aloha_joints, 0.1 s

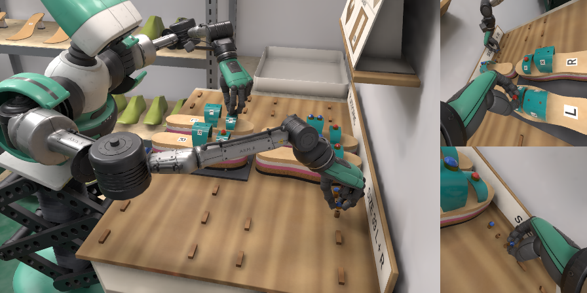R joints 110 29 -83 58 79 -56 10, 782 -151 51, 5 1 -100, 94 34 5, 7, tips 15 35 124, 24 56 126, 6 59 125, -10 43 56, -22 42 51. L joints 118 66 -79 124 97 -67 11, 490 123 120, 0 0 -100, -65 76 0, 8, tips 15 -34 124, 23 -56 125, 6 -58 124, -10 -43 56, -22 -42 51. Torso joints 93. Base. Camera 666 -846 581, -18 84 -51, 98 21 0
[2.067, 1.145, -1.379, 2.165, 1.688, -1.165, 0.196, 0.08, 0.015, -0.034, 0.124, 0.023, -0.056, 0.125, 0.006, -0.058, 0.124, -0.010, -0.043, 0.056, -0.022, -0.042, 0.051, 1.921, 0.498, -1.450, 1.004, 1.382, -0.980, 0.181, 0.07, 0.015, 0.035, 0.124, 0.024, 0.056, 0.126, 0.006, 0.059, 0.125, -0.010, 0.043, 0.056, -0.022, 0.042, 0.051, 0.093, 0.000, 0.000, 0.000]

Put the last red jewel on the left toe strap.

[2.066, 1.141, -1.380, 2.161, 1.687, -1.166, 0.195, 0.00, 0.016, -0.044, 0.121, 0.022, -0.051, 0.123, 0.006, -0.054, 0.123, -0.010, -0.043, 0.056, -0.021, -0.041, 0.052, 1.922, 0.497, -1.450, 1.002, 1.382, -0.981, 0.180, 0.00, 0.017, 0.046, 0.121, 0.022, 0.049, 0.124, 0.006, 0.055, 0.123, -0.011, 0.044, 0.055, -0.021, 0.041, 0.051, 0.093, 0.000, 0.000, 0.000]
